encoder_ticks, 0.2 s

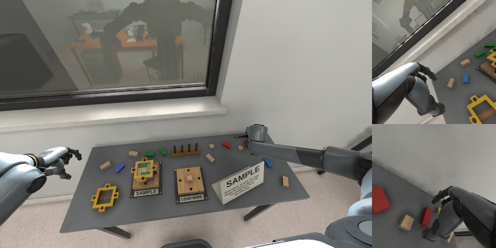R joints 35 69 -74 88 19 -49 85, 582 -442 847, -5 -21 -98, 92 -38 3, 46, tips 17 4 124, 27 89 125, 6 44 75, -13 40 67. L joints -25 61 7 130 43 -58 28, 453 395 997, 1 -1 -100, -100 1 -1, 41, tips 16 -7 123, 27 -85 125, 6 -44 75, -13 -40 67. Torso joints 762. Base. Camera 130 -11 1517, 68 -9 -72, -13 -99 0
2450,2833,1203,3047,2269,1495,3020,46,17,4,124,27,89,125,6,44,75,-13,40,67,1765,2737,2129,3524,2537,1386,2362,41,16,-7,123,27,-85,125,6,-44,75,-13,-40,67,762,0,0,2048

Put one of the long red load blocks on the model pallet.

2447,2826,1202,3031,2266,1504,3020,46,17,4,124,27,89,125,6,44,76,-13,40,67,1765,2737,2129,3524,2537,1386,2362,41,17,-7,123,26,-85,125,6,-44,74,-13,-40,66,762,0,0,2048
